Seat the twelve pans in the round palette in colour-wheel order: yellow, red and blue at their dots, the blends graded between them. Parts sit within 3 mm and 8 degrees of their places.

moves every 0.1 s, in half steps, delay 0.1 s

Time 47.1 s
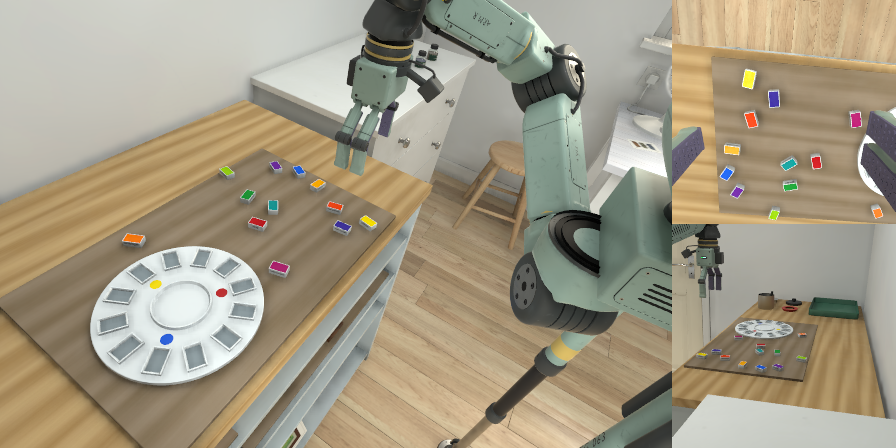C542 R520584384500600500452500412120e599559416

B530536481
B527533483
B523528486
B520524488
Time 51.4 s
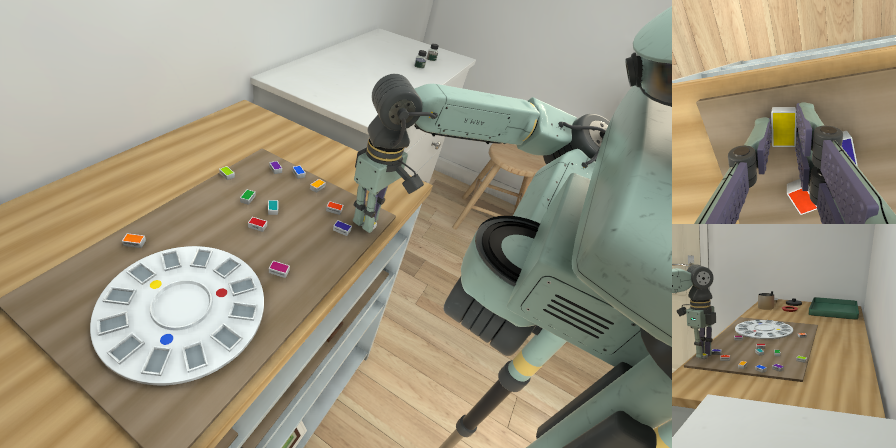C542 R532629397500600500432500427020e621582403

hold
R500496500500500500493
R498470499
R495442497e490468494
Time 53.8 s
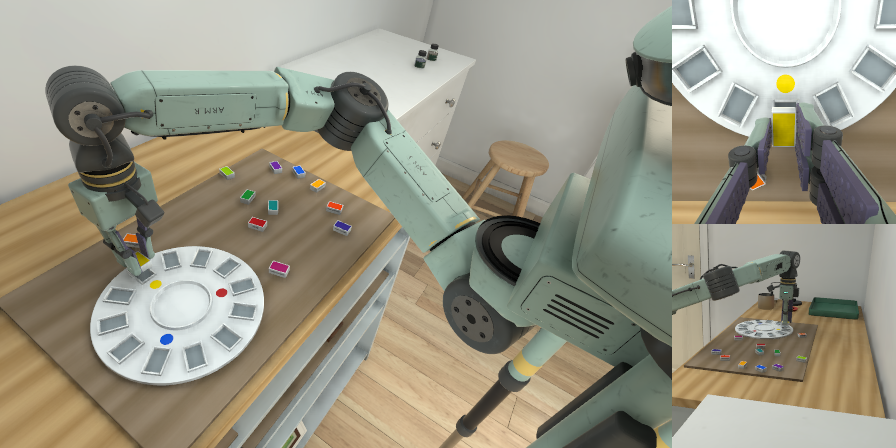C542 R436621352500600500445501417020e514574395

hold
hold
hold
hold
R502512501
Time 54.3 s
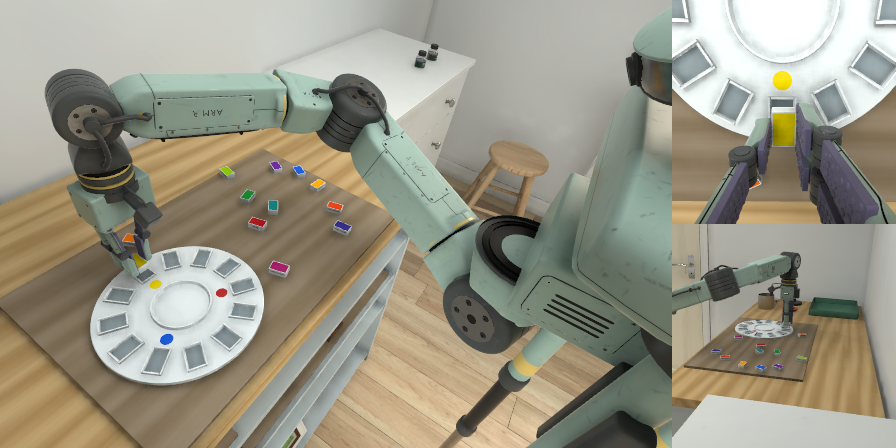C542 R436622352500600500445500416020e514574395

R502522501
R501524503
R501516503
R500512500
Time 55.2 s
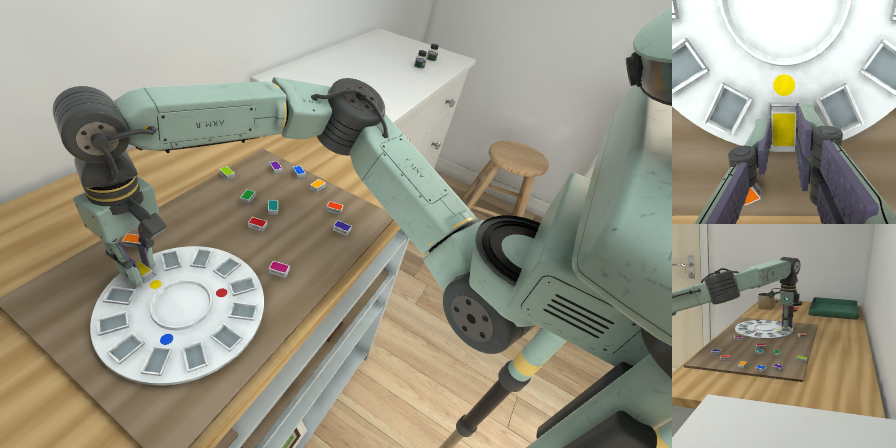C542 R436627352500600500445500416020e514576397

hold
hold
R500498500
R502478501
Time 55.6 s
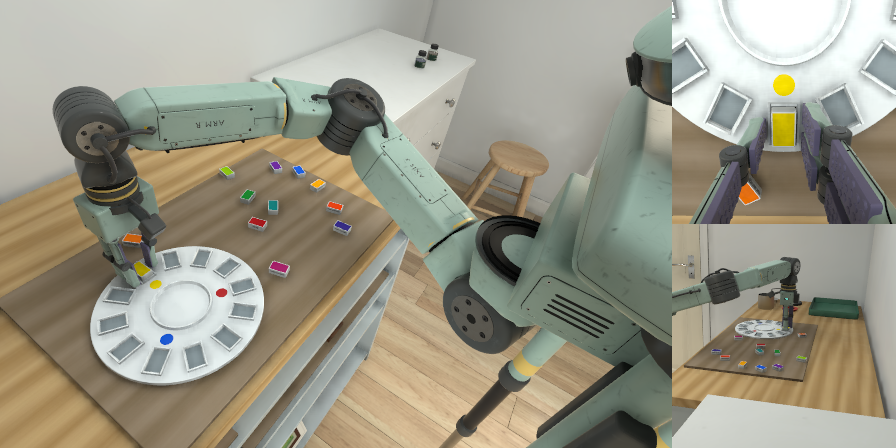C542 R436627352500600500445500416030e514576397

R505458503500504500500
R519450519500514500500
R535458538500524500500
R557474560500538500500e569472537
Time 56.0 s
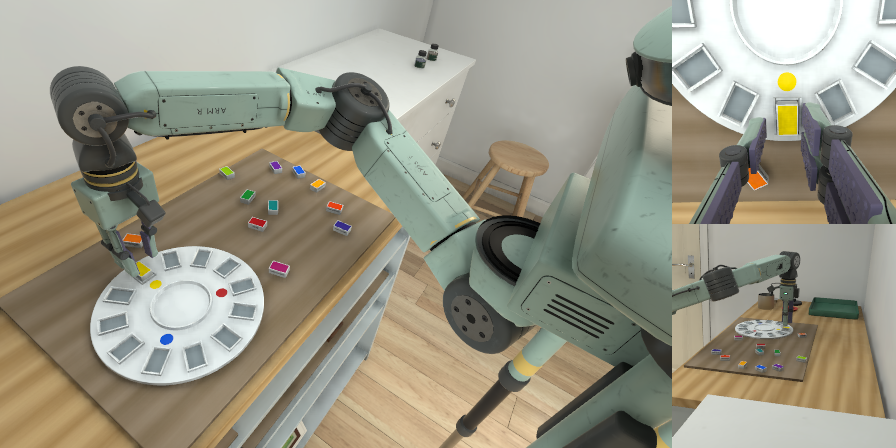C542 R438620354500600500442500419030e516573397

R573486577500550500500e586490552
R584494589498558499500e592510560
R584500589498558499500e596512554
R585502591499558497500
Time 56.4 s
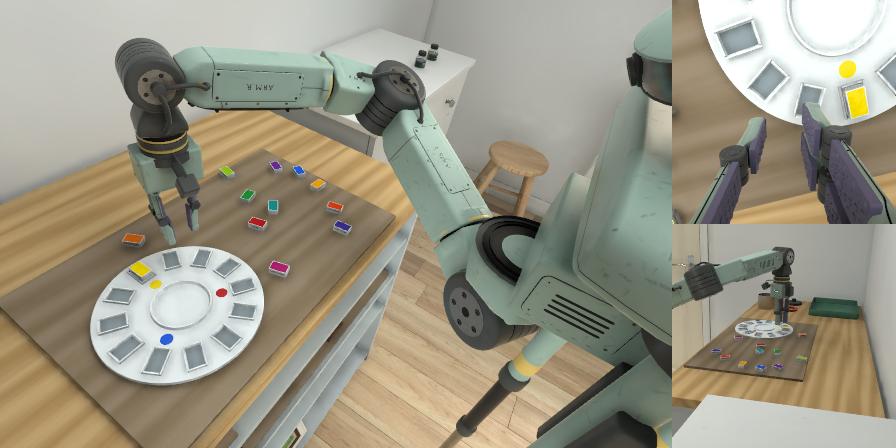C542 R454616371499600500416499446030e538571409

R588500591501558498500
R588500591501558498500
R584500589498558499500
R583502590498558499500
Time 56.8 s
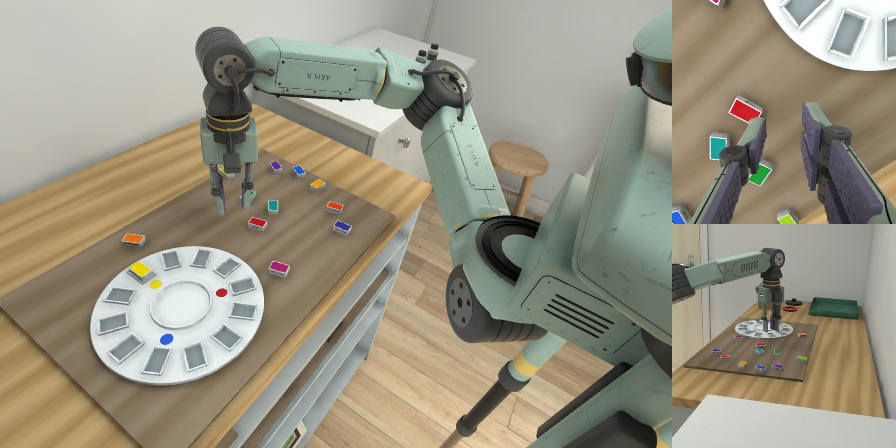C542 R470616387499600500402499480030e555570414

R584502589501558498500
R585506587501558498500
R583510588499556497500e591494489
R583518588499556497500
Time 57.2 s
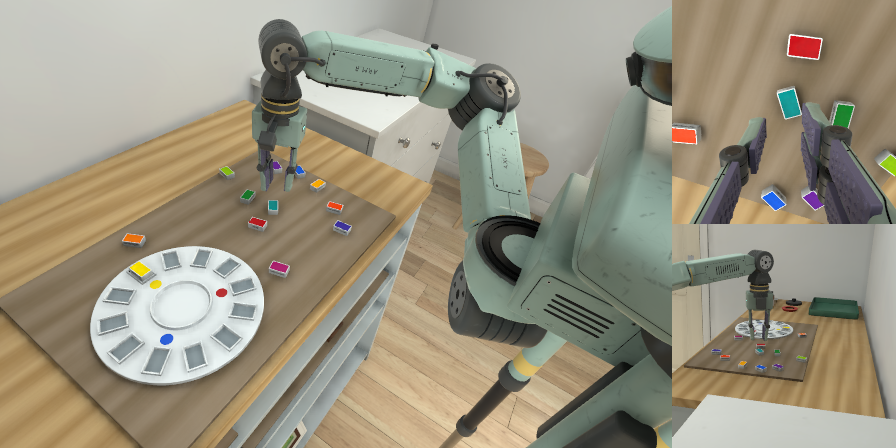C542 R490617408499600500404499527030e581570415

R577522582501552498500
R557526560500540500500
R539526540500526500500
R517516518501512498500
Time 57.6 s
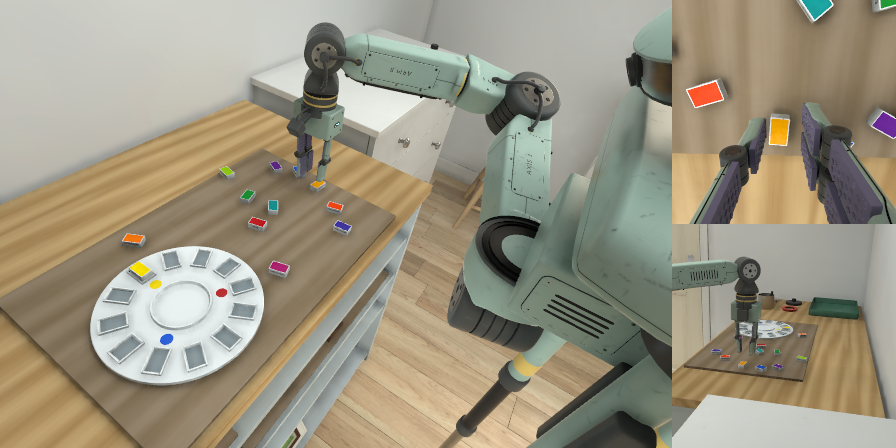C542 R504622423499600499418500557030e594572413

hold
hold
R498500499
R500504500
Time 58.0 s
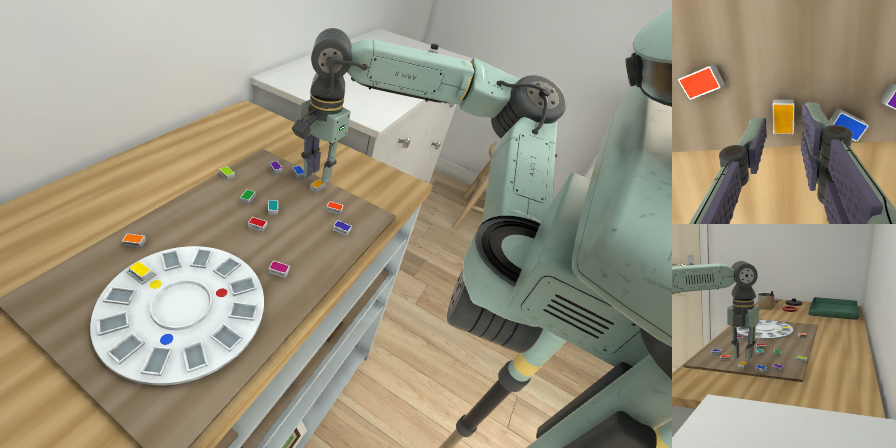C542 R505623424500600500420500560030e594572413

R500516500
R500528500
R500528500
R500520500
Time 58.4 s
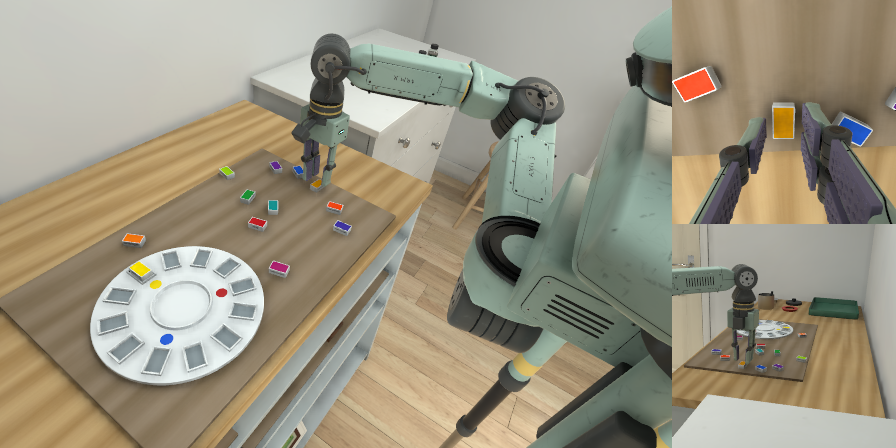C542 R505627424500600500420500560030e594574413

R500512500
hold
hold
hold
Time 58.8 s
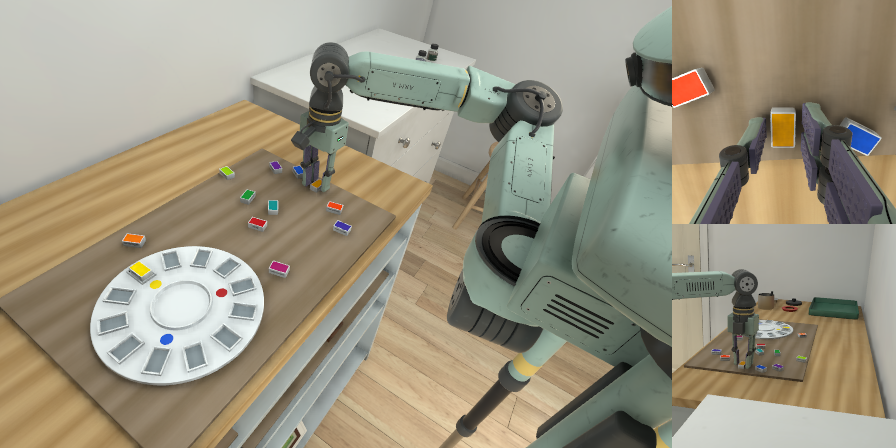C542 R505629424500600500420500560030e594574414

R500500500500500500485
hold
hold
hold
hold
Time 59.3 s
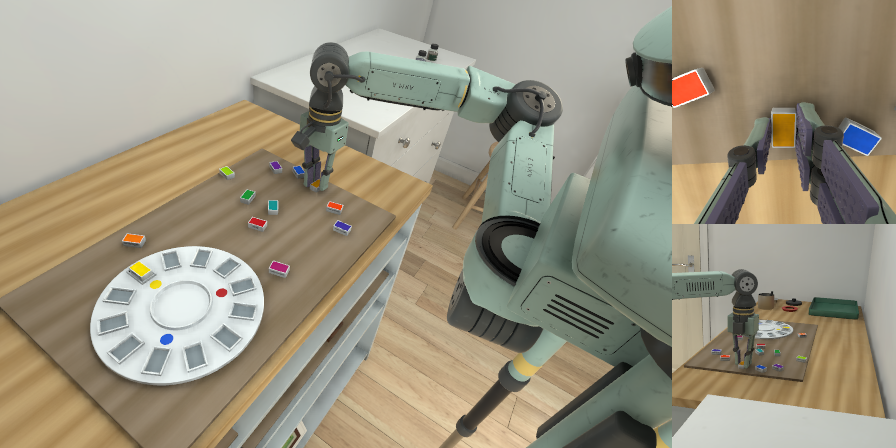C542 R505629424500600500420500560020e594574414

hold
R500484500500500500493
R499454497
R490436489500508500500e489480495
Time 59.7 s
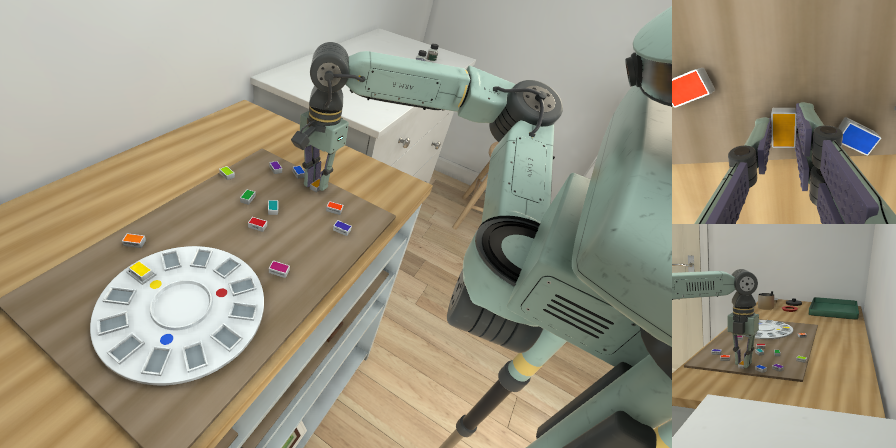C542 R505627424500600500420500560020e594573413

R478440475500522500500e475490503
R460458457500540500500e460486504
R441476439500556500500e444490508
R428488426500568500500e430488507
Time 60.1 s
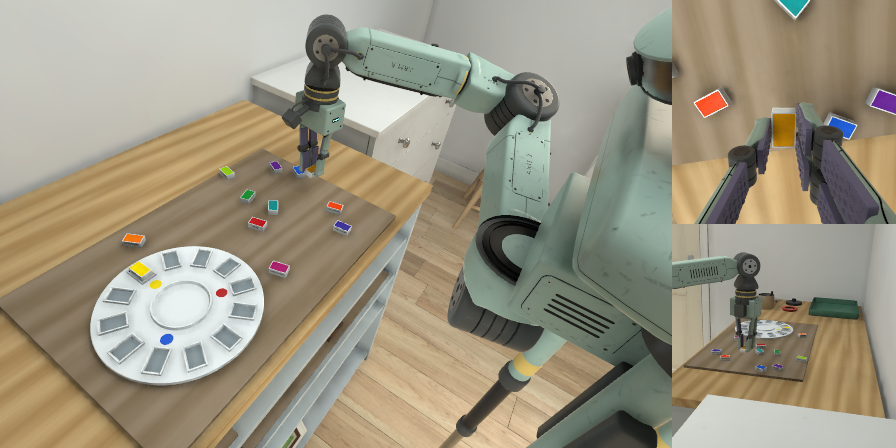C542 R499615418500600500434500575020e586570414

R427498423500570500500e425496508
R427500420500574500500e418504509
R427500420499574502500e416502503
R426500422499572502500e417500499
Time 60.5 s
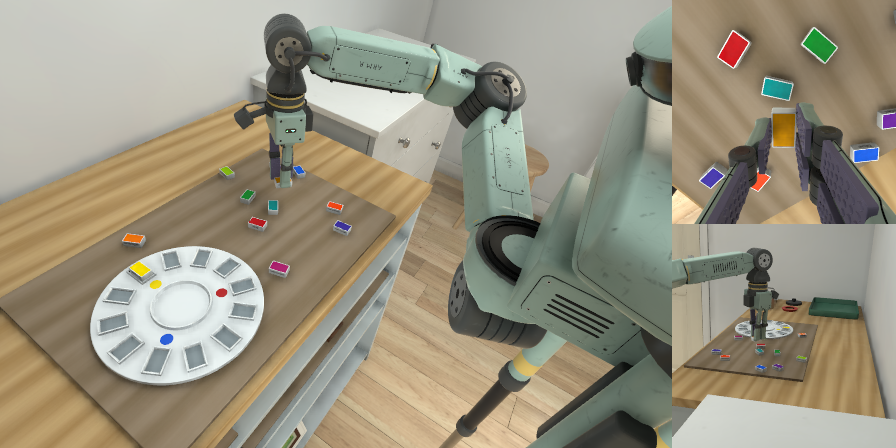C542 R484615401501600501480500598020e569569415

R427498423499572502500e413502494
R428500421499572502504e409512492
R427502420501574503500e411500481
R425504419502574501500e408498475
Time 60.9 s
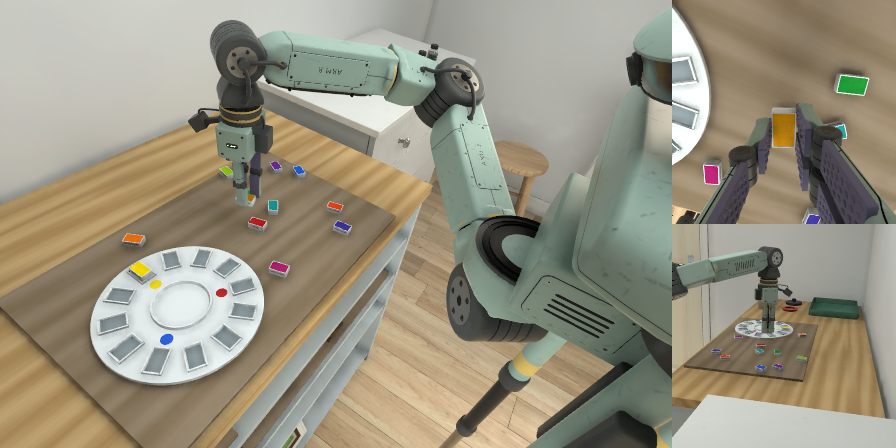C542 R468615385500600500531500595020e550570413

R426508422500572500500e408500470
R427514423499572502500e413504466
R430520427501570503500e416516468
R442522437501558503500e431518472
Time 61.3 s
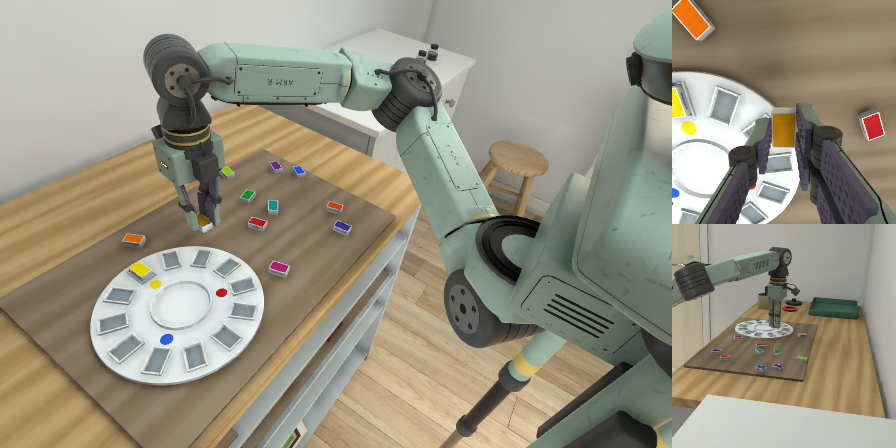C542 R455616371501600500570499571020e535570407

R458528454499542502500
R478522478499524502500
R492510493
R498502499
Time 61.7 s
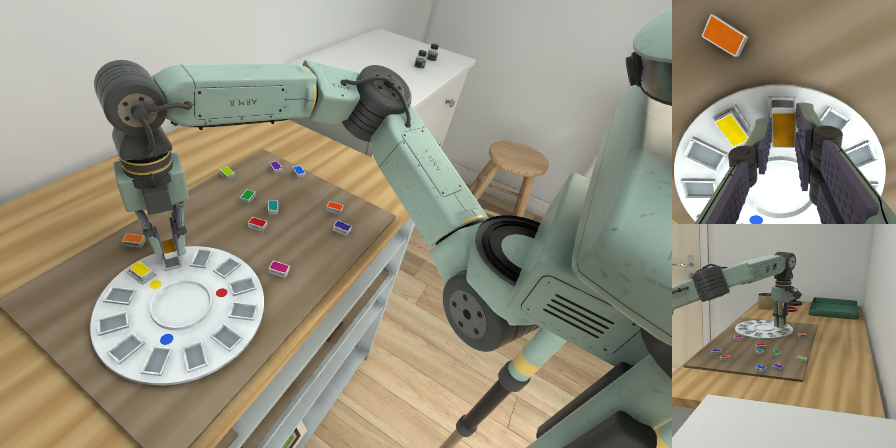C542 R445622360500600500589500545020e524572402

hold
hold
R502512501
R502522501
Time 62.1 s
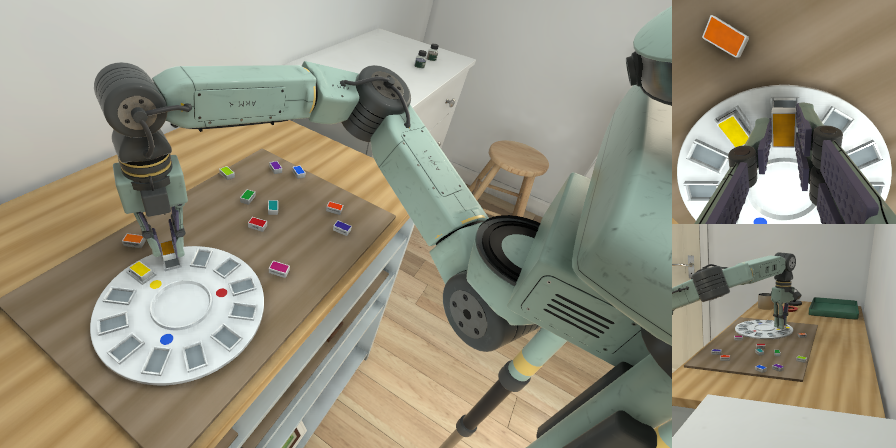C542 R445622360500600500589500545020e524573403

R502522501
R500516500
R500512500
R500508500
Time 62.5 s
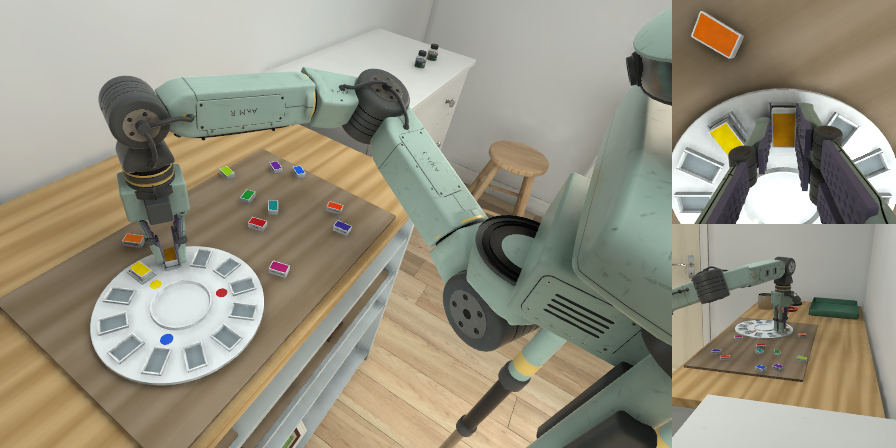C542 R445626361500600500589500545020e524574403

R500504500
hold
hold
R500502500500500500510
hold
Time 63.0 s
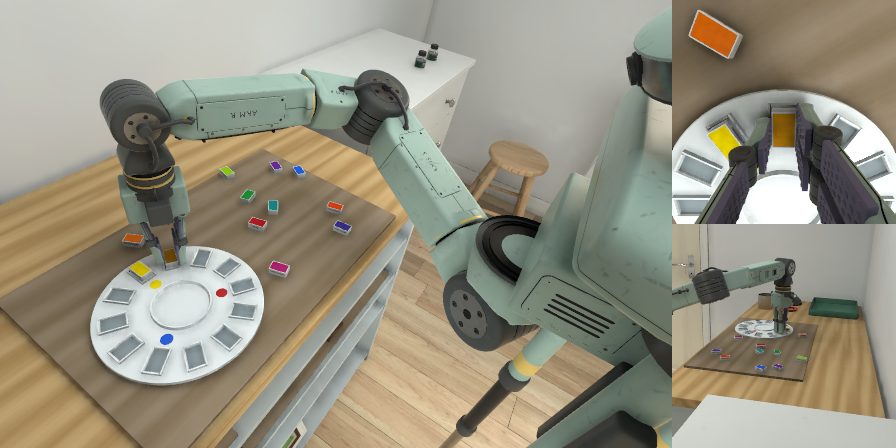C542 R445627361500600500589500545020e524574404

hold
hold
R500490500
R499474502
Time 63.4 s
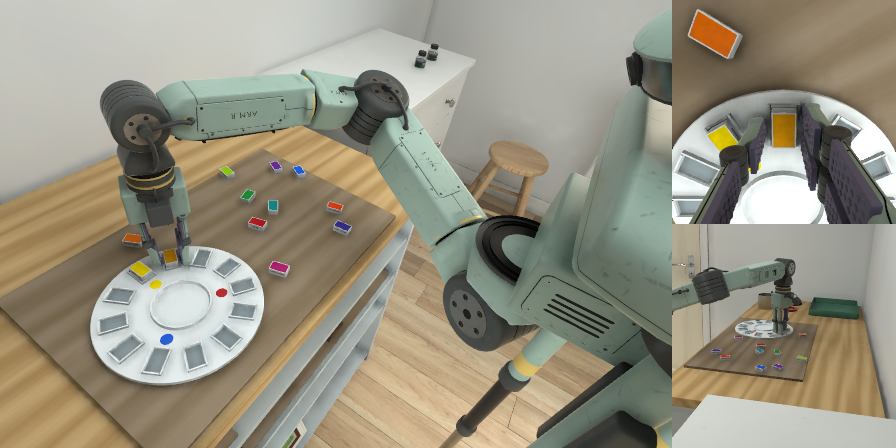C542 R445626361500600500589500545030e524574404

R493466503500490500500
R484468507500476500500
R473478514500458500500
R460488520500442500500
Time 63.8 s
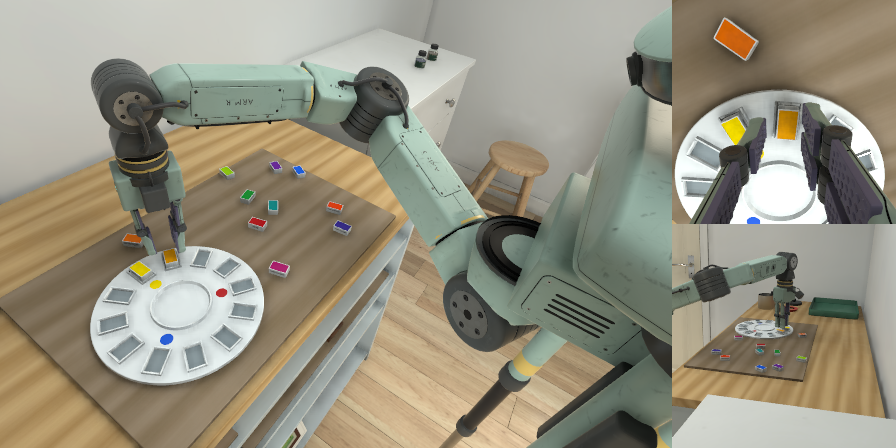C542 R442620362500600500581500559030e522573402

R452496525500430500500
R449504525500424500500
R452508525502426501500
R452512525502428501500
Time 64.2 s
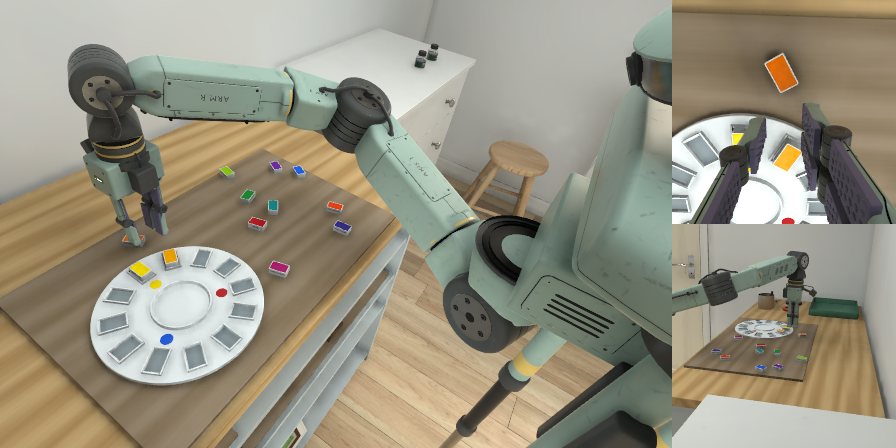C542 R432620367500600500541500591030e515578398

R460512520502440501500
R473516514502458501500
R485512510502476501500
R493506503
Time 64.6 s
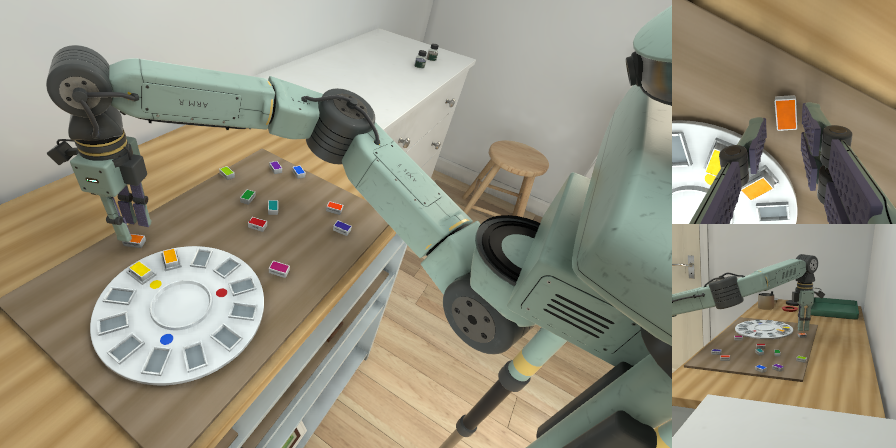C542 R426623371501600500509500600030e511581396

R497502501499498502500
hold
hold
R502514501500498500500
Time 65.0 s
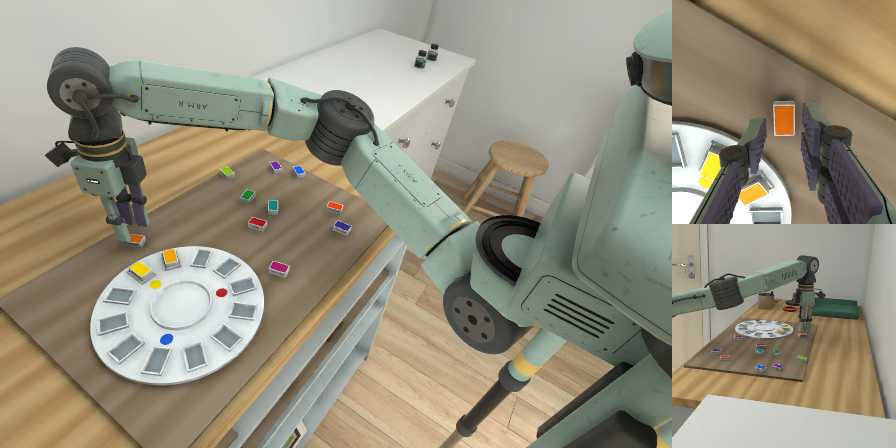C542 R426623371500600500508500600030e511581396

R502528501500494500500
R502530501
R500522500
R500510500
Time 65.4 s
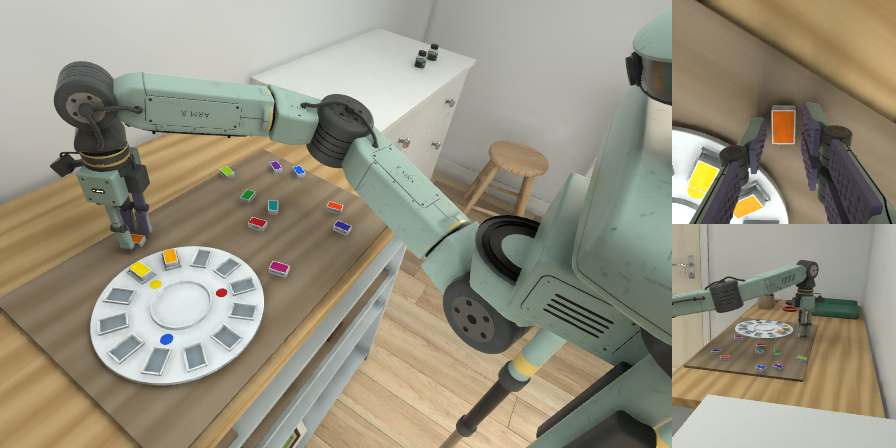C542 R426628371500600500506500600030e511583397

hold
hold
hold
R500500500500500500485
hold
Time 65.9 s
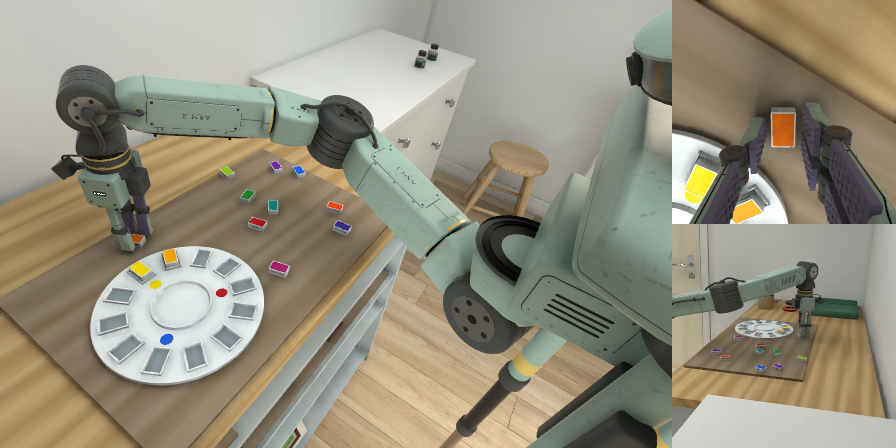C542 R426629371500600500506500600030e511584397

hold
hold
hold
hold
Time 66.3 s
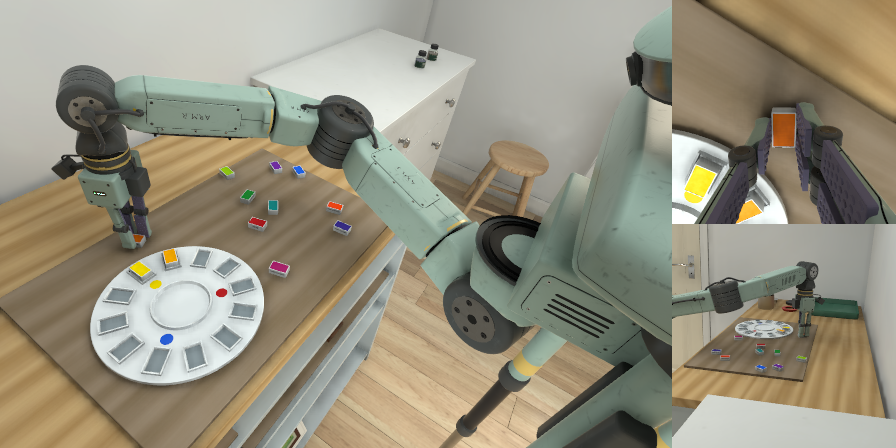C542 R426629371500600500506500600020e511584397

R500486500500500500493
R501462498
R507448497500510500500
R516450496500524500500
R529466494500542500500
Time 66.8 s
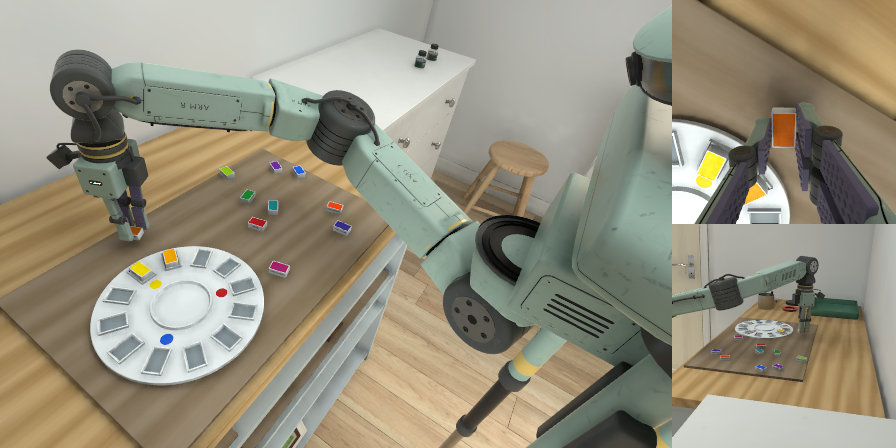C542 R427621370500600500511500599020e512579396

R541478490500558500504
R548490487501570498500
R549496488499574497500
R552500487498574499500
